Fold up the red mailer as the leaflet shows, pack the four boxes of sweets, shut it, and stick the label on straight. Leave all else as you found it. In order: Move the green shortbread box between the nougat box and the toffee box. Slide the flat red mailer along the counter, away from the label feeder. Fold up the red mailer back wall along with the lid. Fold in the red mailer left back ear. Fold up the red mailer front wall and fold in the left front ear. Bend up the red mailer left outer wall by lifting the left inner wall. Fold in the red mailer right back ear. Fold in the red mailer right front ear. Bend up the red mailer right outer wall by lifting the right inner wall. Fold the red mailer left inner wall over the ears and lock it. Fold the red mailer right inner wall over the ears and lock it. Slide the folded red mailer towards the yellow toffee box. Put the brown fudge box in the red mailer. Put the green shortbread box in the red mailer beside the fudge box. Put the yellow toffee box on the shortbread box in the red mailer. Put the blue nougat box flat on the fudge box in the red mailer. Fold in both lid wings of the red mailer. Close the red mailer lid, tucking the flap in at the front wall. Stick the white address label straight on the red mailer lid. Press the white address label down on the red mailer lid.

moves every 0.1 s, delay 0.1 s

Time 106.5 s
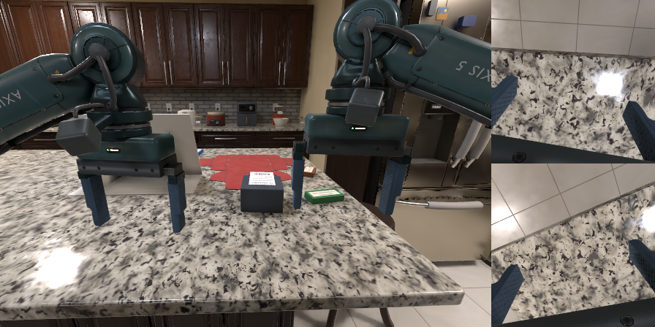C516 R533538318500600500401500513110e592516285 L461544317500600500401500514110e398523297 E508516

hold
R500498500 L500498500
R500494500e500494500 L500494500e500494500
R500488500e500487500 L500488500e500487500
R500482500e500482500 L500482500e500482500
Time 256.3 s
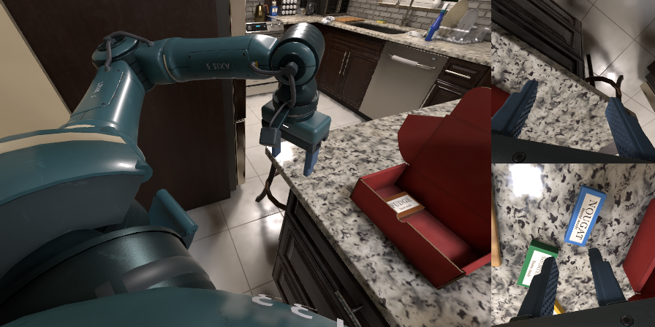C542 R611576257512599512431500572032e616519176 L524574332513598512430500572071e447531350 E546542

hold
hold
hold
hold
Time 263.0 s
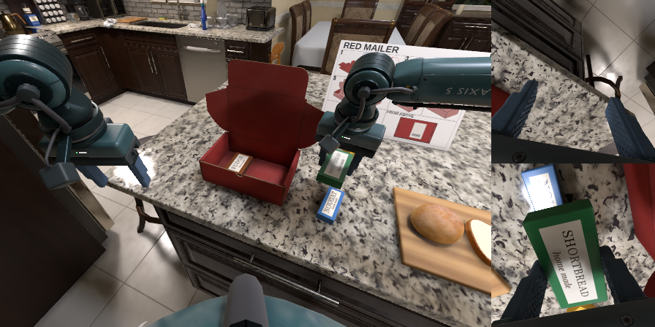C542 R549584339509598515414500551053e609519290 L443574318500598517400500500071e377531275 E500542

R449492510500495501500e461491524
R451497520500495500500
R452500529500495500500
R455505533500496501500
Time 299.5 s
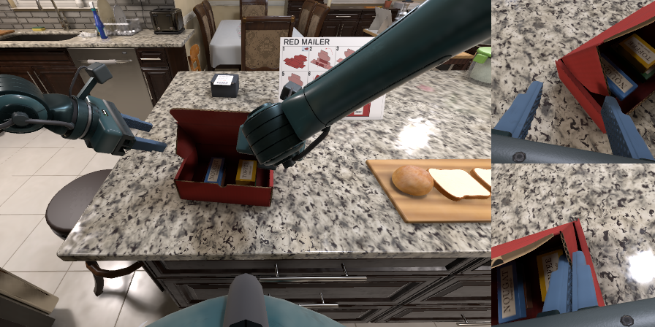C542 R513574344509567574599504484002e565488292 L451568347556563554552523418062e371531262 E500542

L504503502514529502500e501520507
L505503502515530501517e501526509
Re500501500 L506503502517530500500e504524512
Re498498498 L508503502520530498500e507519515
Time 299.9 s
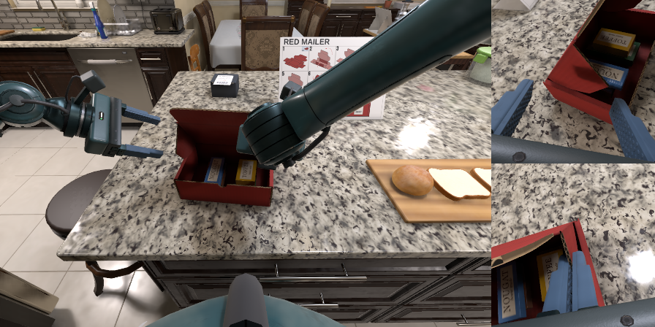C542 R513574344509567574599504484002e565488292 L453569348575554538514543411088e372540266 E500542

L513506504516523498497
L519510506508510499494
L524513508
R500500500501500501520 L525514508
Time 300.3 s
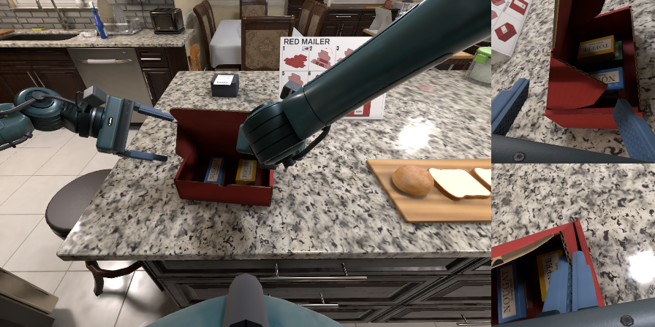C542 R513574344509567573599504484002e564487291 L458571350585546526493559419087e374544271 E500542

L518510505500500500475
L507505502
R499500500500500500500
R500500500
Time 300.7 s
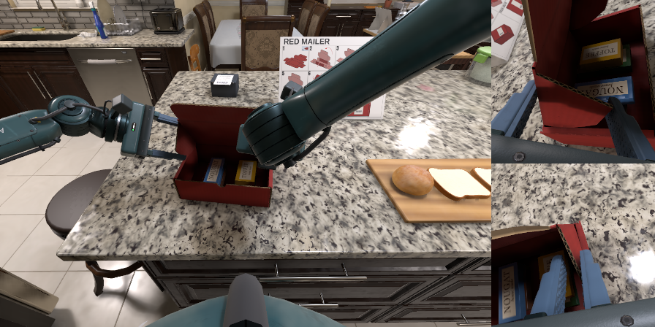C542 R513574344508567574599505484020e564487292 L465575353585546526493559420066e377546276 E500542

hold
L500501499499500500493
R500492495 L500501499499500500504
R500480487500500499508
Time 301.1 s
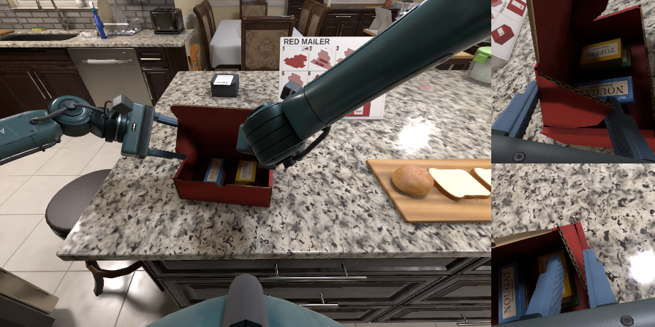C542 R513573344509567574599505484022e564488292 L465575353585546526493559420065e377546276 E500542

R506472486495494494500
R515471491487485486500
R521471495483478482507
R522471497483475482500e545507489
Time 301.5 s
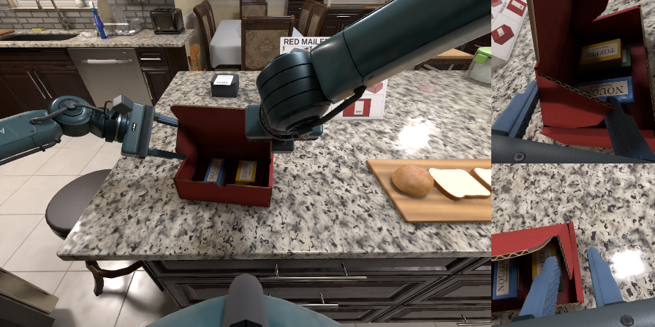C542 R518561339508574566599490499034e572482284 L465575353585546526493559420065e377546276 E500542

R520471499483474483509e544521502
R512473503481472484500e526520508
R501475507480469484510
R487477511481467486500
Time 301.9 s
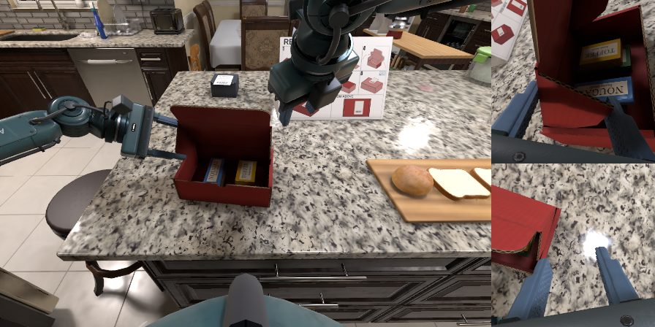C542 R524549340505589546586473544050e589488283 L465575353585546526493559419065e377546276 E500542

R477481515482466488509
R470488519483466491500
R466496522484468493508
R463505525486472496500
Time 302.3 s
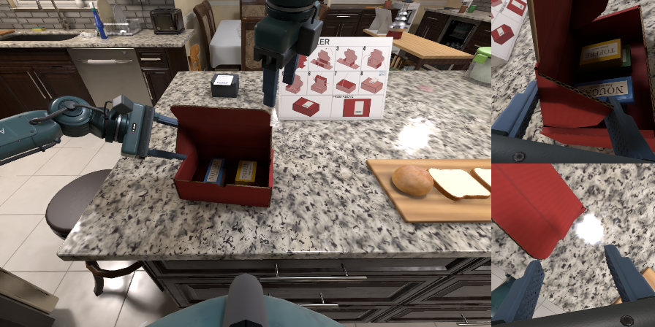C542 R513542347502598522548480585068e578492292 L465575353585546526493559419065e377546276 E500542

R460513525488475498503
R465517519491479499500
R474519509494485500500
R485519497497491500500
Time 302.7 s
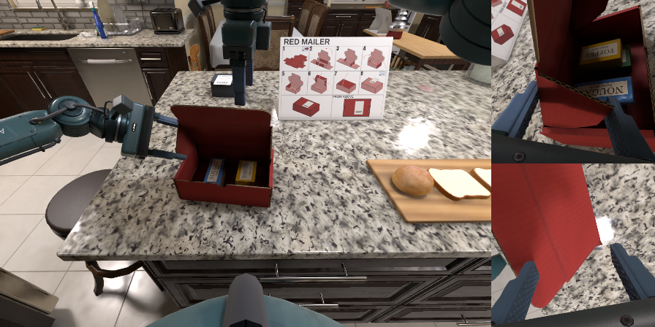C542 R497547355501600505515495599075e555502303 L465575352585546526493559419065e378546276 E500542

R493518487
R498519484
R499523485
R499527490
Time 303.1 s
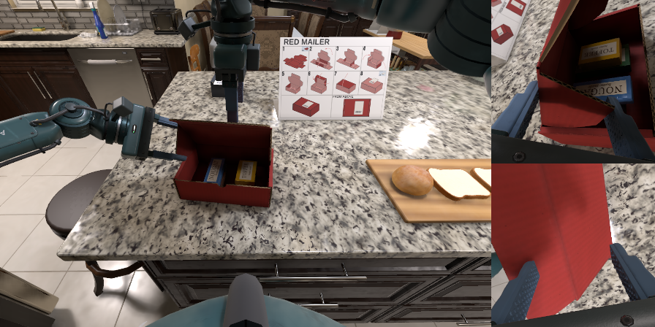C542 R494555350500600503509497600075e555505305 L465576352585546526493559420064e377546276 E500542

R500529496500500500487e505506503
R500528502
R501525506501500500473
R501520508
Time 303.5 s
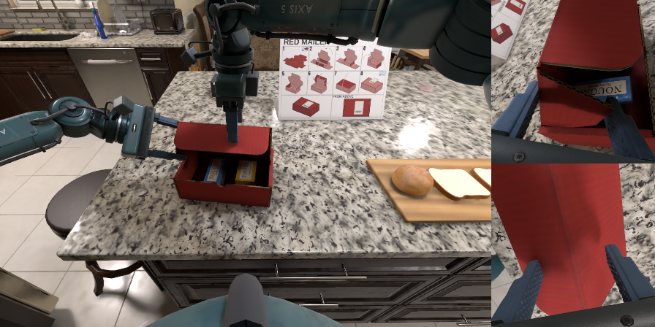C542 R494566348500600502509498600061e557508306 L465576353585546526493558419064e377546277 E500542

R502515508 L501499500501501500500
R501509505
R501505503
hold
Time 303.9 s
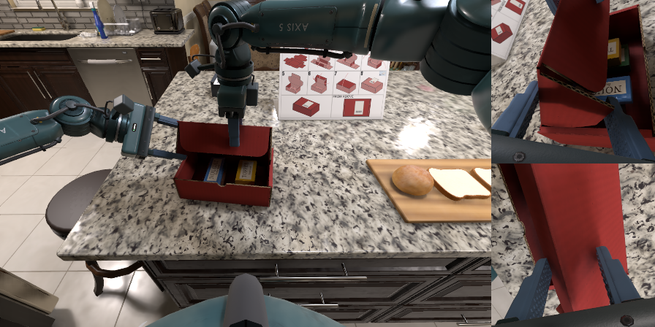C542 R494571350500600502509498600048e557511307 L465575353585546526493558419064e378546277 E500542

hold
L500499499501500500514
R501503502502501499500
R501507498509501498500 L499499499
R500512494516500498500 L496499500500500500506
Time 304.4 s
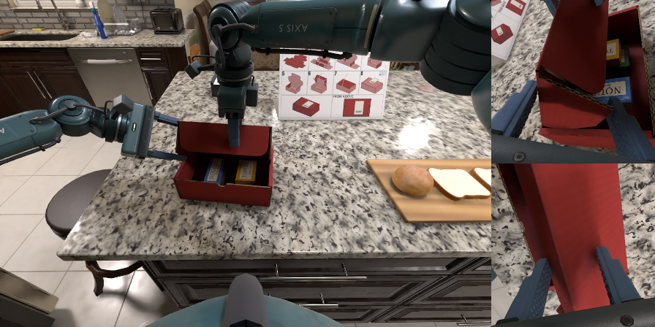C542 R494571350501600505510495599048e558510307 L465575352585546526493559419078e377546276 E500542

R500516491518500498497 L485494497
R500517491518501498509 L474489495500499501491
R500521489516500498500 L466488499498494503500
R500523490516500497500 L462490504495487506482
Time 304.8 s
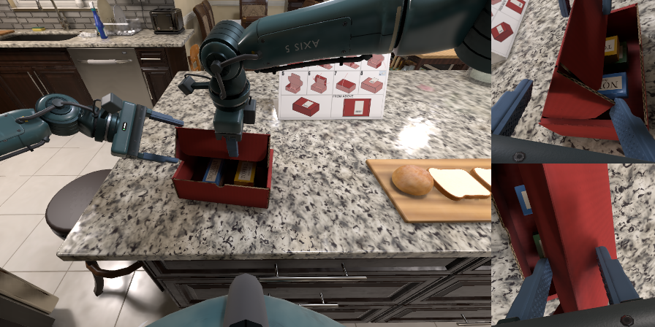C542 R494575347502595530510470595049e561504304 L460573351584547526492558419076e375545273 E500542

R500520494518500498500 L464499507492483508500
R500518495516500498500e483491495 L464501510493481509483
R501512498510500499500e487494496 L462502510493481509500
L462502509494480509484
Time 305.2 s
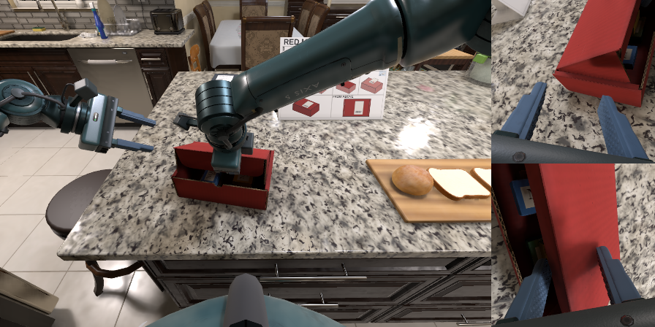C542 R493583343505585553508447584048e556500302 L444571354570559540506551414050e371540265 E500542

L463502510495479508500
L466500509496480507500
L478500506498488504500
L493501502499496502500
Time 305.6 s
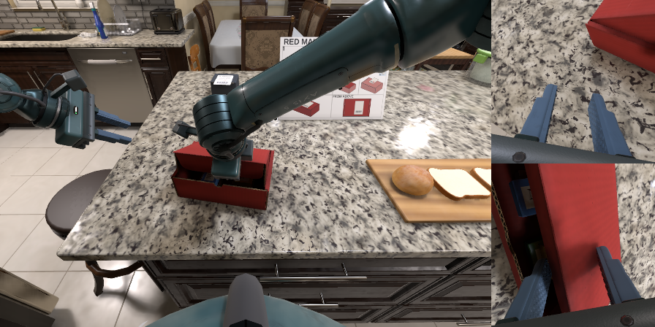C542 R493584343505583556508444583048e555499301 L428572357549570553526546415034e370538261 E500542

hold
L501500500500500500500
R501502501499501500514
R500504497495503500503
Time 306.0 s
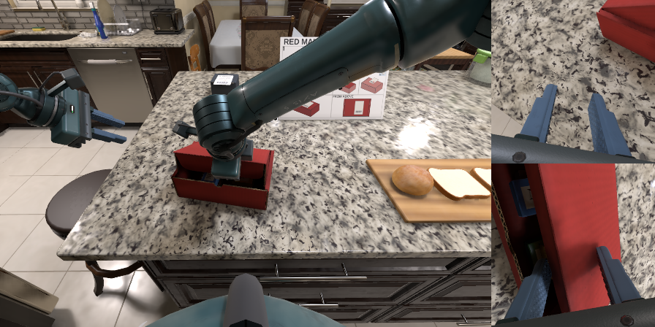C542 R493584343505583555508444583048e555499301 L426572358546571554529546416034e370538261 E500542

R498505493490505501511
R496503490484506502500
R495501486480506503523
R496501486481504503500
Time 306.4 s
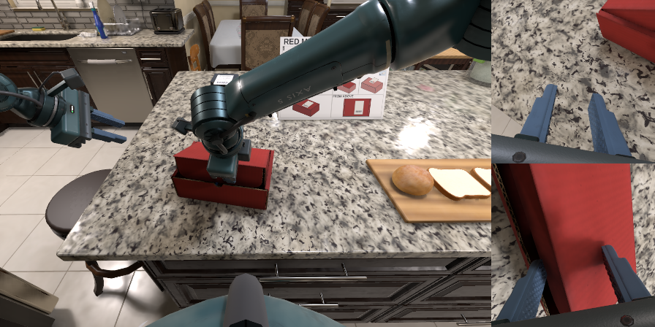C542 R492585340507590543514457589063e555502303 L426572358546571554529546416034e370538261 E500542

R497505487484501503508
R498512488488500503500
R498515490492500502500
R499516493
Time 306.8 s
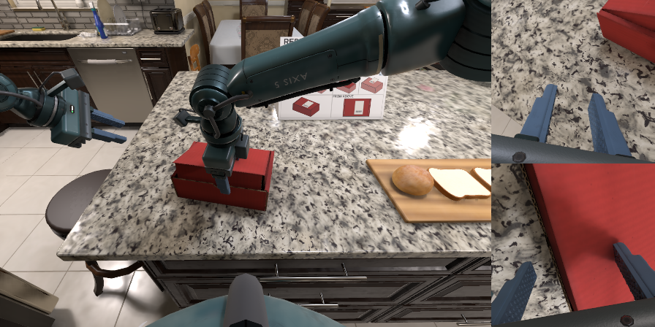C542 R491587335504598521519479596081e558507305 L426572358546571554529546416034e370538261 E500542

R499515497
R500513498499500500500
R500509500
R500505500
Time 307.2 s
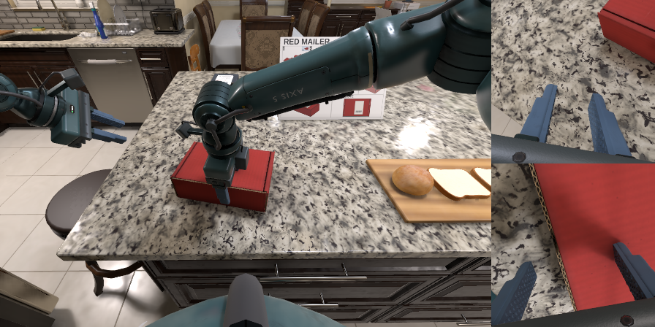C542 R491593333503598518519482597081e557511307 L426572358546571554529546416034e370538261 E500542

R500504500
hold
hold
R500487500
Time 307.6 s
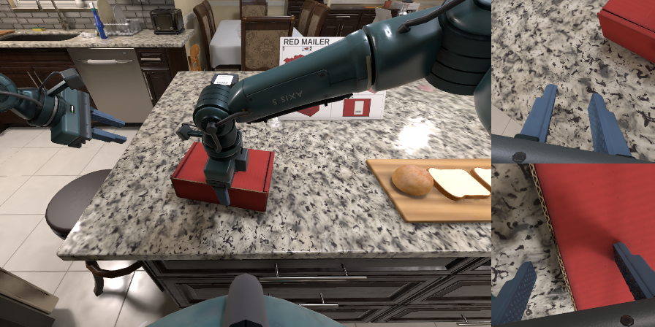C542 R491593333504598518519481596080e557511307 L426572358546571554529546416034e370538261 E500542

R502471501499498500495
R512467505499490499500
R525476507498480497487
R538485512497469495500
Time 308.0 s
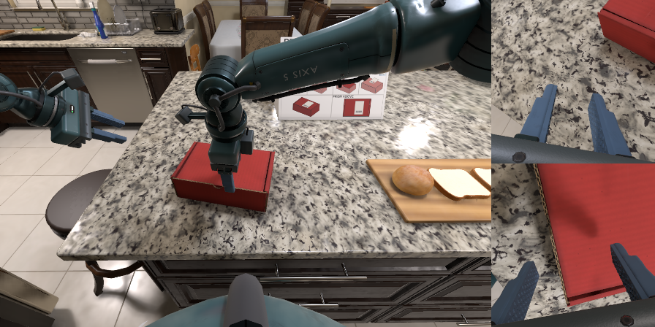C542 R494583334503598517508483598071e561507305 L426572358546571554529546416034e370538261 E500542

R547491515496460494491e543503494
R551493516496457495500
R551493516497456495491
R551494516497456495500
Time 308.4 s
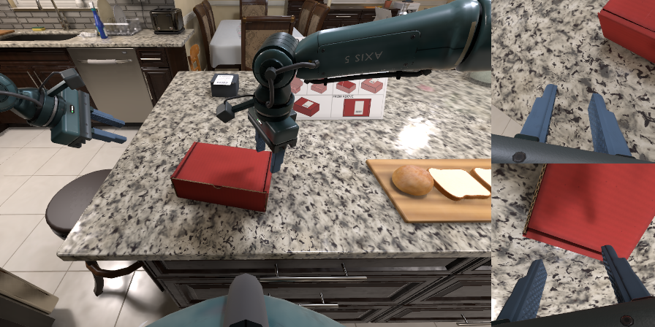C542 R515578341501599513451489586054e579509303 L426572358546571554529546416034e370538261 E500542

R551494516497456495491
R551493516497456495500
R551493516498456496491e527508487
R551494516498456496500e524508487
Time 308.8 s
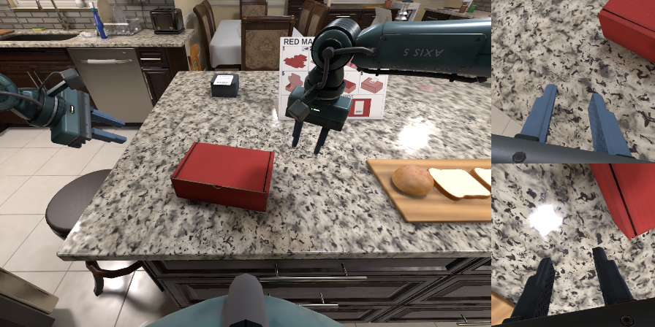C542 R537575348500600510407496537036e596514297 L426572358546571554529546416034e370538261 E500542

R548494514498459497500e520508489
R529496508498474498500
R509499503
hold
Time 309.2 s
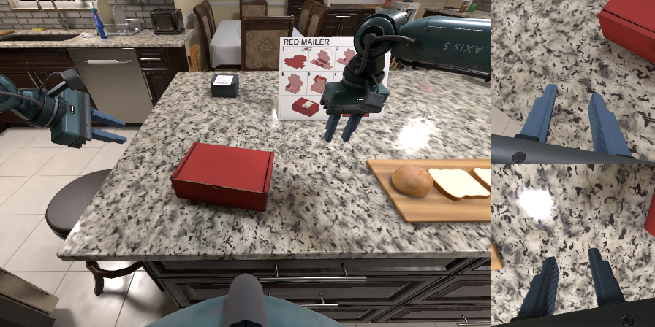C542 R553573353499600506400499490032e604518293 L426572358546571554529546416034e369538261 E500542

R499500500
hold
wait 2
B499502497
B497505493
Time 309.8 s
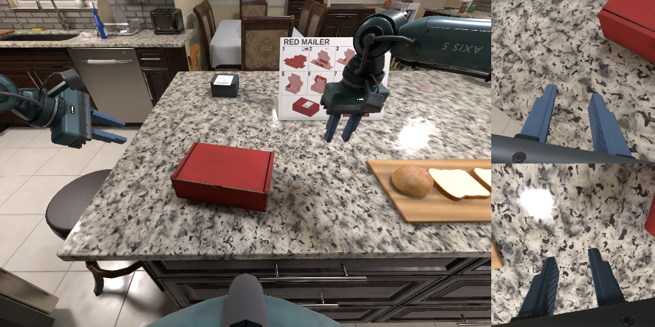C542 R553574353499600507400500490032e604518293 L426572358546571554529546416034e370538261 E500542

B496507489
B495510485
B494512482
B493514478
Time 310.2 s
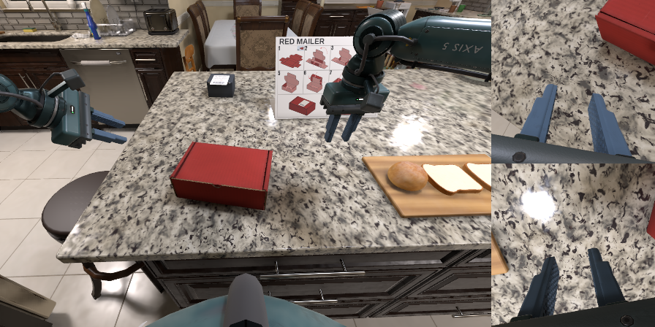C542 R553574353499600507400500490032e604518293 L426572358546571554529546416034e370538261 E500542

B492517475
B491519472
B490521469
B489523465
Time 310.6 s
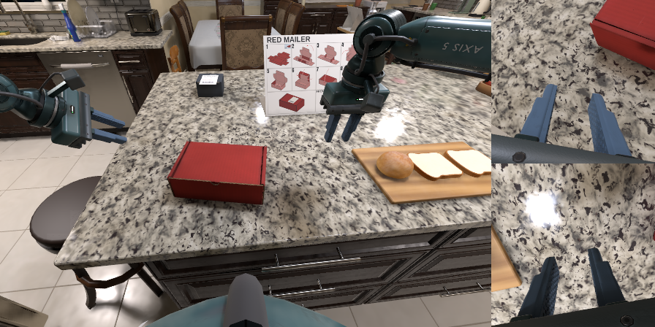C542 R553574353499600507400500490032e604518293 L426572358546571554529546416034e370538261 E500542

B488525462
B487527459
B486529457
B486531455
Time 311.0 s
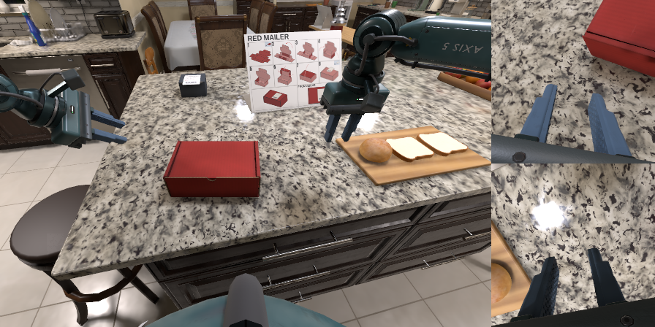C542 R553574353499600507400500490032e604518293 L426572358546571554529546416034e370538261 E500542

B485533452
B484534450
B484535448
B484536446
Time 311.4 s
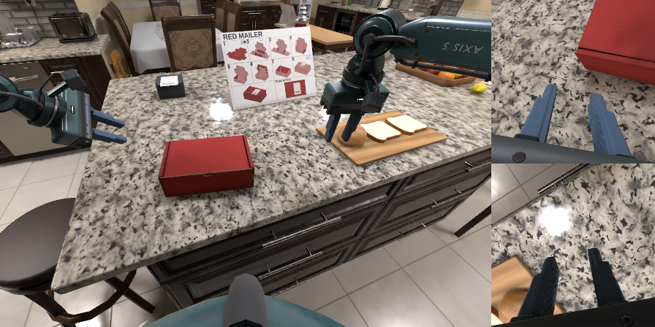C542 R553573353499600507400500490032e604518290 L426572358546571554529546416034e369538262 E500542

B483538444
B482538443
B482539442
B482540441
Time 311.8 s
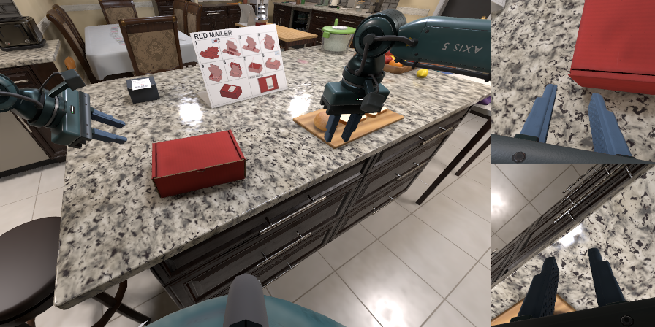C542 R553573353499600507400500490032e604518293 L426572358546571554529546416034e370538261 E500542

B482540441
B482540441
B482541440
B482541439
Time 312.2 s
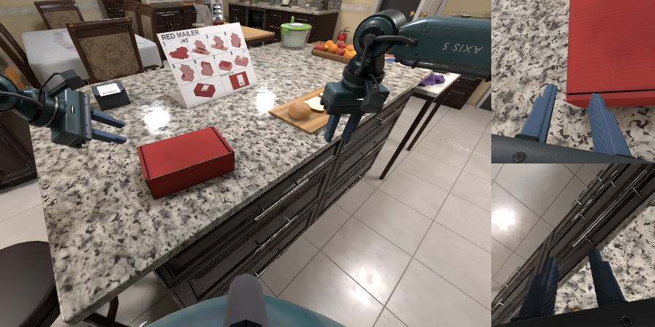C542 R553573353499600507400500490032e604518293 L426572358546571554529546416034e370538261 E500542

B482540440
B482540441
B482540441
B482539442
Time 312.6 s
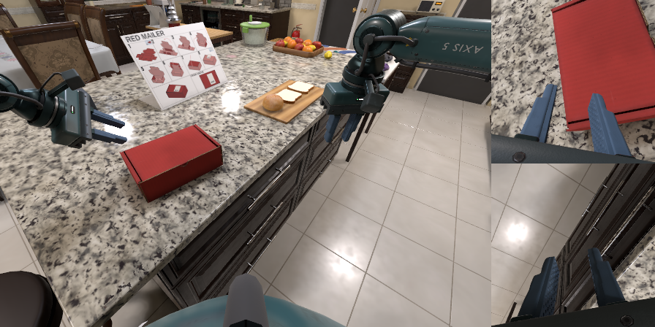C542 R553574353499600507400500490032e604518293 L426572358546571554529546416034e370538261 E500542

B482538443
B483538445
B484536447
B484535448
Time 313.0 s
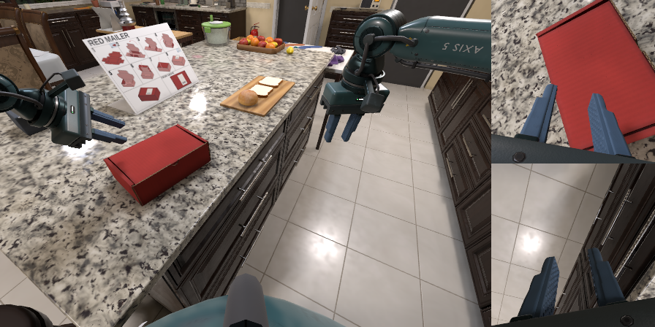C542 R553573353499600507400500490032e604518293 L426572358546571554529546416034e370538261 E500542

B484534449
B485532452
B486531455
B486529457
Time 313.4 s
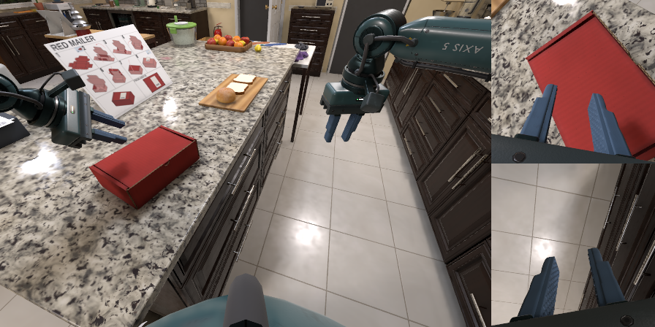C542 R553573353499600507400500490032e604518293 L426572358546571554529546416034e370538261 E500542

B487527459
B488525462
B489523465
B490521469
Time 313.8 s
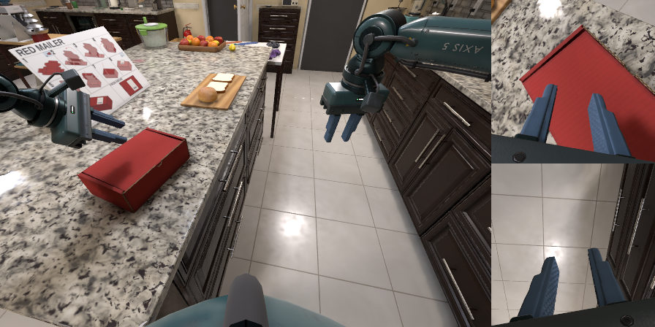C542 R553573353499600507400500490032e604518293 L426572358546571554529546416034e370538261 E500542

B491519472
B492517475
B493514478
B494512482
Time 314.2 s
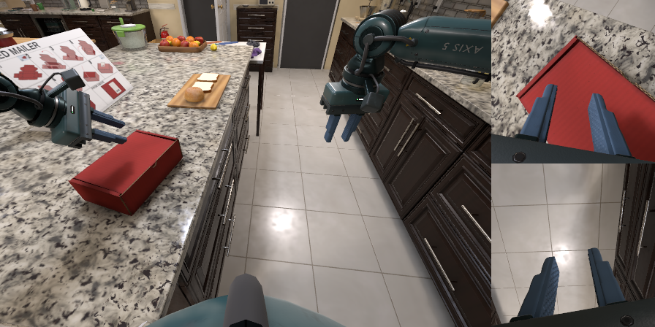C542 R553573353499600507400500490032e604518293 L426572358546571554529546416034e370538261 E500542

B495509486
B496507490
B498505493
hold
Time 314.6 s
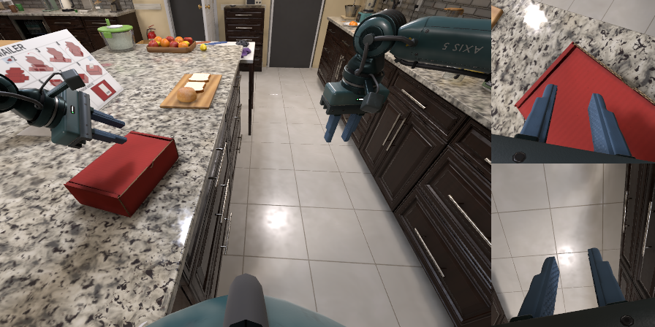C542 R553573353499600507400500490032e604518293 L426572358546571554529546416034e370538261 E500542

hold
hold
hold
hold
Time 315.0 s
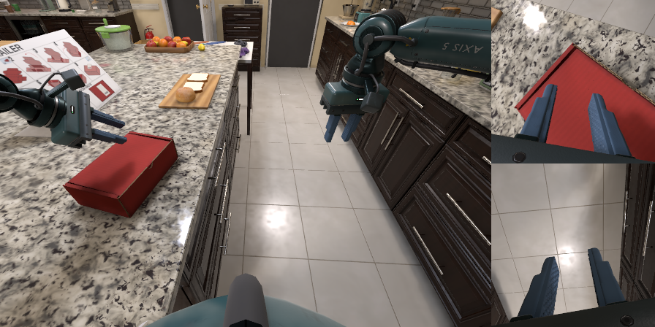C542 R553574353499600507400500490032e604518293 L426572358546571554529546416034e370538261 E500542

E503500
E521498
E550495
E583492
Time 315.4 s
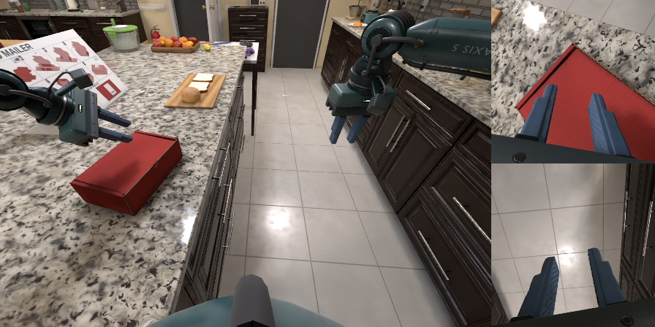C541 R559574350500600507400500495032e607518288 L432572361548571552525546415034e371538267 E503542

E613489
E633487
E641486
E635487
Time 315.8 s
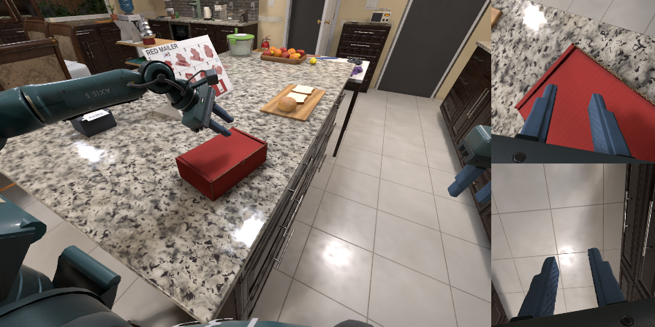C539 R608575308503600506409500542032e622519231 L501573377567571523482546413034e403539322 E531539

E618489
E589492
E553495
hold
